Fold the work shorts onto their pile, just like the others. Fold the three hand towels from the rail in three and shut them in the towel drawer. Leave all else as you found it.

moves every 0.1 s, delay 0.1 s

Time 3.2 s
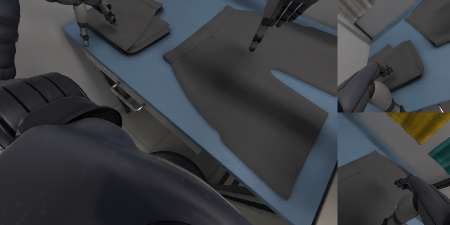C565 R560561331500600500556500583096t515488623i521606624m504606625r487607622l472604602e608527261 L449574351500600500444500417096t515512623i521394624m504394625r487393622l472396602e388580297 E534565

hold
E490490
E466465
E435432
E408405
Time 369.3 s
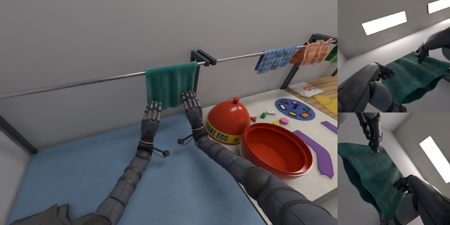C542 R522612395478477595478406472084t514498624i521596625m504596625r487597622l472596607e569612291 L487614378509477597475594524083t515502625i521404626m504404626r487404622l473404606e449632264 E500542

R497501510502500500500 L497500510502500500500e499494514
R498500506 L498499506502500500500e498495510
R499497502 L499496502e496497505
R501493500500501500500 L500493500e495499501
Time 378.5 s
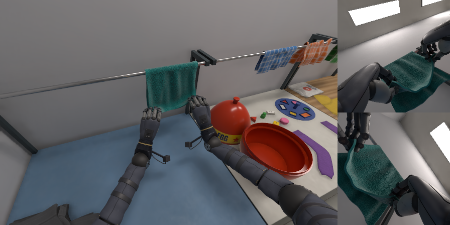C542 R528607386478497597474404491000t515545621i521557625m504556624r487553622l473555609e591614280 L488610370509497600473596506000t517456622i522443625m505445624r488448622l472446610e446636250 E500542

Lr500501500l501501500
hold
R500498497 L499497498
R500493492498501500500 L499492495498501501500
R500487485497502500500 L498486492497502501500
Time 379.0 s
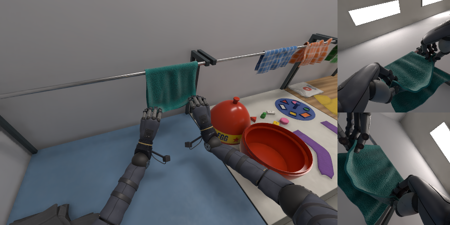C542 R528607386478497597474404491000t514545621i520558625m504555624r487552622l473554609e592614279 L488609369509496600473596506000t517456622i524444625m505445624r488449622l473447610e446636250 E500542

R500482478496503501500e510510478 L497480488496502501500
R500478475495503501500e508512474 L497477486495503501500
R500477475495503500500 L497477485495503500500
R500478476495503500500 L497477486495503500500
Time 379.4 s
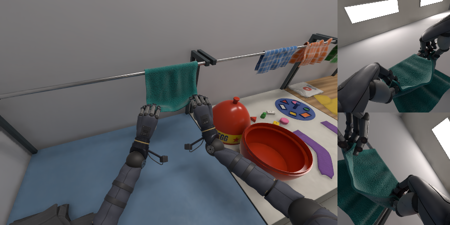C542 R528600378482503598474403498000t514545621i520557625m504555624r487552622l473554609e596618270 L487602365513503599472596501000t517456622i524444625m505446624r488449622l473447610e443637246 E500542

R500479476495503501500 L498477486495503501500
R500478475495503501500 L498476486496503501500
R499477475495504501500 L497476486495503501500
R499477476496504501500e495509486 L497477487495503501500
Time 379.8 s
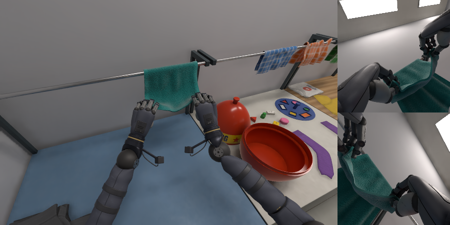C542 R528591367486511598475403507000t514545621i520557625m504555624r487552622l473554609e595624259 L486592358517511598471595495000t517456622i524444625m505446624r488449622l473447610e441637242 E500542

R500478476496504500500e506500495 L497477487495502501500
R500479476495504500500 L497477487495502501500
R500478476494503500500 L498476486495503501500
R500481479495503500500 L498479488496503500500
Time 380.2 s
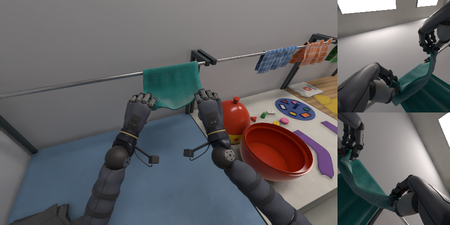C542 R528581356492518598477404515000t514545621i520557625m504556624r487552622l473554609e595625256 L485581352520519596469594488000t517456622i524444625m505446624r488449622l473447610e441637242 E500542

R499486484496502500500 L497484491497502500500
R499491490497501500500 L498490495498501500500
L500496498
hold
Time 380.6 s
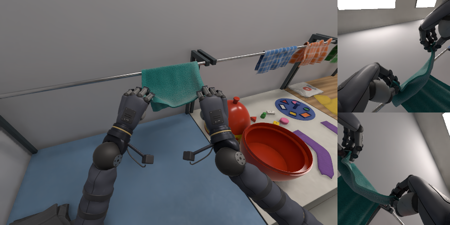C542 R528574349494524597478405522000t514545621i520557625m504556624r487552622l473554609e598623258 L484575349523523594468593485000t517456622i524444625m505446624r488449622l473447610e441637245 E500542

hold
hold
hold
hold
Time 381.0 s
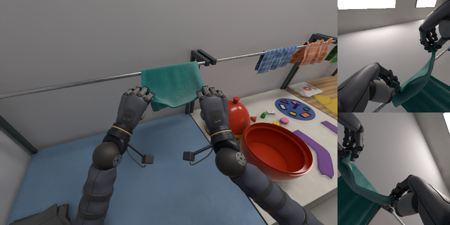C542 R528574348494524597478405523000t514545621i520557625m504556624r487552622l473554609e598622258 L485574348523524594468593484000t517456622i524444625m505446624r488449622l473447610e441637244 E500542

R500496500e501495500 L500496500e501495499
R500488500e501487500 L500488500e501488500
R500480499e500481501 L500480499e501482501
R500475499e500478503 L500475499e502479503
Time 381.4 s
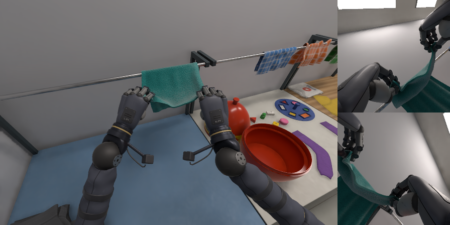C542 R528574348494524597478405523000t514545621i520557625m504556624r487552622l473554609e598622258 L485574348523524594468593484000t517456622i524444625m505446624r488449622l473447610e441637244 E500542

R500475500e500478503 L500475500e502479503
R500478500e500479501 L500479500e500479501
R500480500e500480500 L500480500e500480500
R500481499e500480499 L500481500e500480500
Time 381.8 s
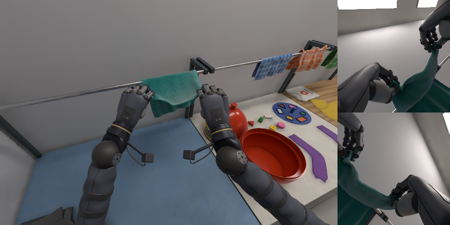C542 R528573348495524597478405523000t514545621i520557625m504556624r487552622l473554609e599622260 L485573348523524594468593484000t517456622i524444625m505446624r488449622l473447610e442637245 E500542

R500486499e500482496 L499486500e498481496
R500494500e499489495 L500494500e497488495
Le499496498
R500500500 L500500500
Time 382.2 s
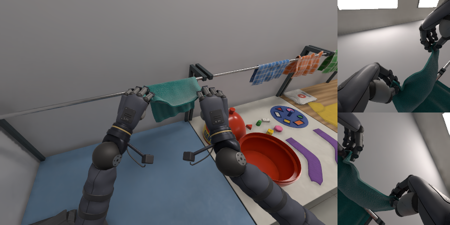C542 R528574348494524597478405523000t514545621i520557625m504556624r487552622l473554609e599622258 L484574348523524594468593484000t517456622i524444625m505446624r488449622l473447610e441637244 E500542

hold
hold
hold
hold
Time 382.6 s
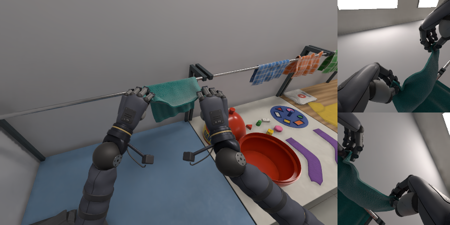C542 R528574348494524597478405523000t514545621i520557625m504556624r487552622l473554609e598622258 L485574348523524594468593484000t517456622i524444625m505446624r488449622l473447610e441637244 E500542

hold
B496500508
B488500522
R499499498 L499499498 B480499539
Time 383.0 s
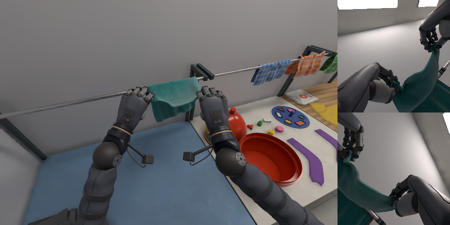C542 R528575348494525597478405523000t514545621i520557625m504556624r487552622l473554609e599622257 L485575348523524594468593484000t517456622i524444625m505446624r488449622l473447610e441637244 E500542

L497498495 B473499552
R497497496 B468498561
R498499498 L498499497 B465498567
B465498567
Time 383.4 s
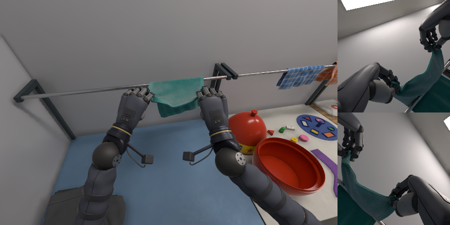C542 R528574348494524597478405522000t514545621i520558625m504555624r487552622l473554609e600622258 L484574348523524594468594484000t517456622i524444625m505446624r488449622l473447610e442637248 E500542

B467498562
B471498555
B478499543
R501500501 L501500502t503472485 B486499527
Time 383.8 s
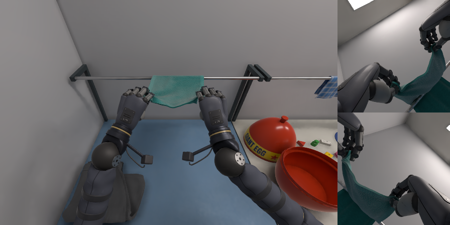C542 R528574348495524597478405522000t514545621i520558625m504556624r487552622l473554609e599623259 L484574348524524594468594484000t517456622i524444625m505446624r488449622l473447610e441637247 E500542

R502501503 L502501503 B493499512
R503501503 L503501504m500508496 B491500500
R503501502 L503501502r500501500l500501500 B478500493
B463500488
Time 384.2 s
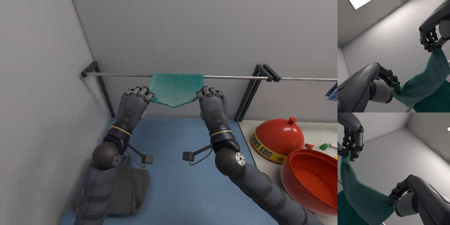C542 R528575348495525597478405523000t514545621i520558625m504556624r487552622l473554609e598622258 L484575348523524594468593484000t517456622i524444625m505446624r488449622l473447610e441637243 E500542

B453500485
B449501483
B452500485
B462500489
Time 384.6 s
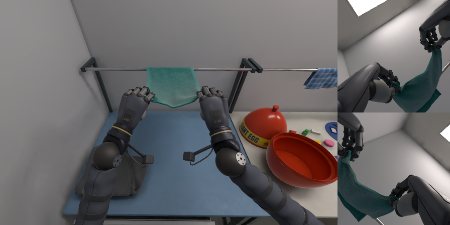C541 R529574349494524597478405522000t514545621i520558625m504556624r487552622l473554609e598623263 L485574348523523594468594485000t517456622i524444625m504446624r488450622l473448610e441637249 E500542

B477500493
hold
hold
hold
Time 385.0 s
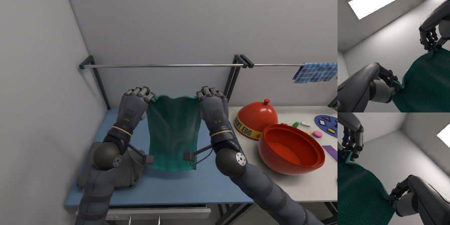C542 R529574348495524597478405522000t514545621i520558625m504556624r487552622l473554609e599622259 L485574348523524594468593484000t517456622i524444625m504446624r488450622l473448610e441637245 E500542

hold
hold
hold
hold
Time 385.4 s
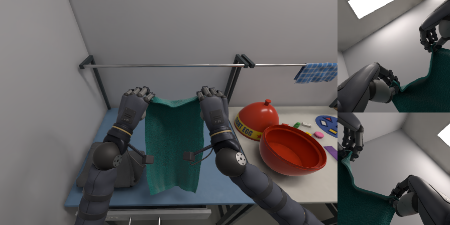C542 R529574348495524597478405523000t514545621i520558625m504556624r487552622l473554609e599622258 L485574348523524594468593484000t517456622i524444625m504446624r488450622l473448610e441637244 E500542

hold
hold
hold
hold
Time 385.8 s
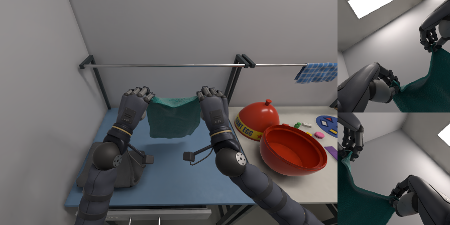C542 R529575348495524597478405523000t514545621i520558625m504556624r487552622l473554609e599622258 L485575348523524594468593484000t517456622i524444625m504446624r488450622l473448610e441637244 E500542

hold
hold
hold
hold
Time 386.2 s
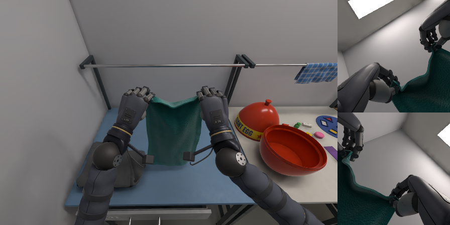C542 R529574348495524597478405523000t514545621i520558625m504556624r487552622l473554609e599622258 L485574348523524594468593484000t517456622i524444625m504446624r488450622l473448610e441637244 E500542

hold
hold
hold
hold
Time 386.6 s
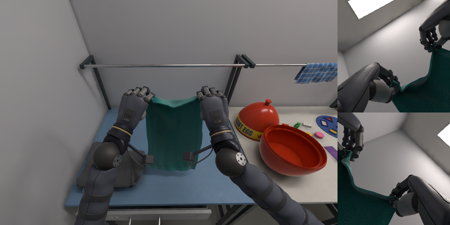C542 R529574348495524597478405523000t514545621i520558625m504556624r487552622l473554609e599622258 L485574348523524594468593484000t517456622i524444625m504446624r488450622l473448610e441637244 E500542

hold
hold
hold
hold
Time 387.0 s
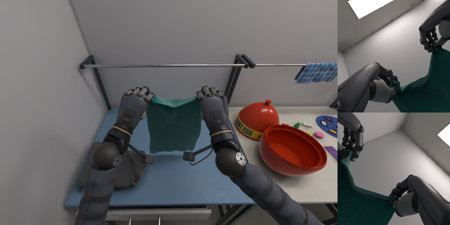C542 R529574348495524597478405523000t514545621i520558625m504556624r487552622l473554609e599622258 L485574348523524594468593484000t517456622i524444625m504446624r488450622l473448610e441637244 E500542

hold
hold
hold
hold
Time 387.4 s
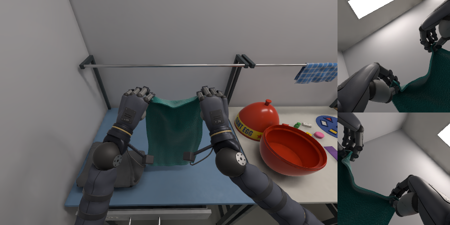C542 R529574348495524597478405523000t514545621i520558625m504556624r487552622l473554609e599622258 L485574348523524594468593484000t517456622i524444625m504446624r488450622l473448610e441637244 E500542

hold
hold
hold
hold
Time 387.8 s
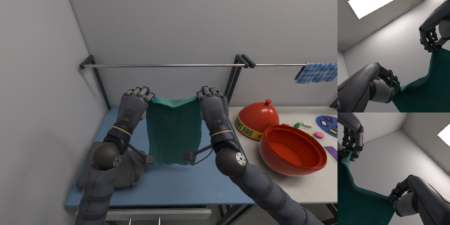C542 R529574348495524597478405523000t514545621i520558625m504556624r487552622l473554609e599622258 L485574348523524594468593484000t517456622i524444625m504446624r488450622l473448610e441637244 E500542

hold
hold
hold
hold
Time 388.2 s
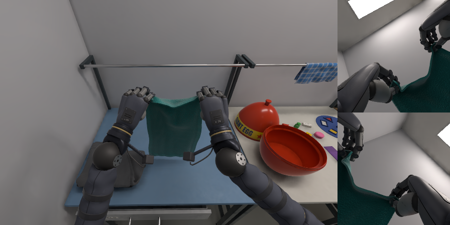C542 R529574348495524597478405523000t514545621i520558625m504556624r487552622l473554609e599622258 L485574348523524594468593484000t517456622i524444625m504446624r488450622l473448610e441637244 E500542

hold
hold
hold
hold
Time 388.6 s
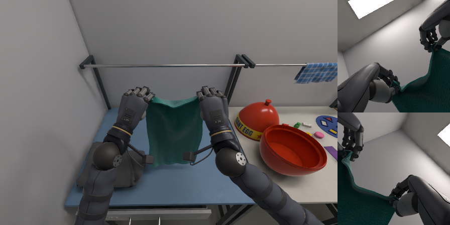C542 R529574348495524597478405523000t514545621i520558625m504556624r487552622l473554609e599622258 L485574348523524594468593484000t517456622i524444625m504446624r488450622l473448610e441637244 E500542

hold
hold
hold
hold
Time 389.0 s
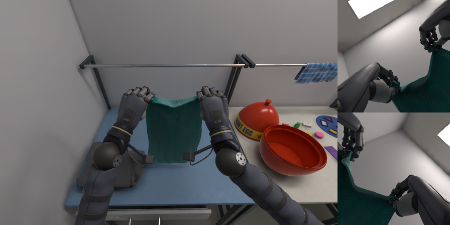C542 R529574348495524597478405523000t514545621i520558625m504556624r487552622l473554609e599622258 L485574348523524594468593484000t517456622i524444625m504446624r488450622l473448610e441637244 E500542

hold
hold
hold
hold
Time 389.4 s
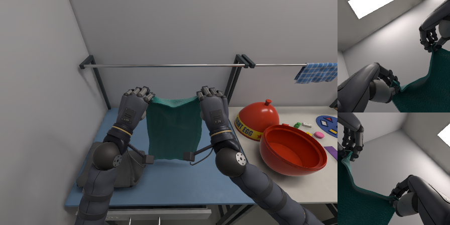C542 R529574348495524597478405523000t514545621i520558625m504556624r487552622l473554609e599622258 L485574348523524594468593484000t517456622i524444625m504446624r488450622l473448610e441637244 E500542

hold
hold
hold
hold
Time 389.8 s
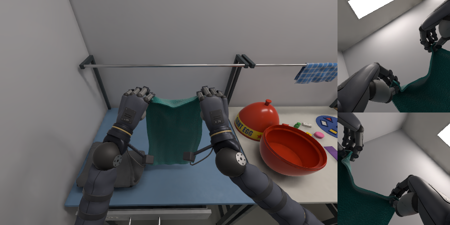C542 R529574348495524597478405523000t514545621i520558625m504556624r487552622l473554609e599622258 L485574348523524594468593484000t517456622i524444625m504446624r488450622l473448610e441637244 E500542

hold
hold
hold
hold
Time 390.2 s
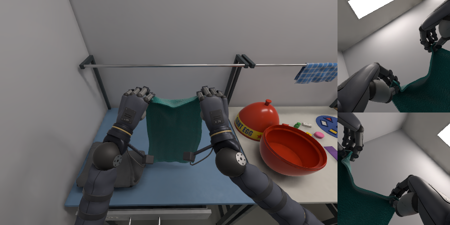C542 R529574348495524597478405523000t514545621i520558625m504556624r487552622l473554609e599622258 L485574348523524594468593484000t517456622i524444625m504446624r488450622l473448610e441637244 E500542

hold
hold
hold
hold
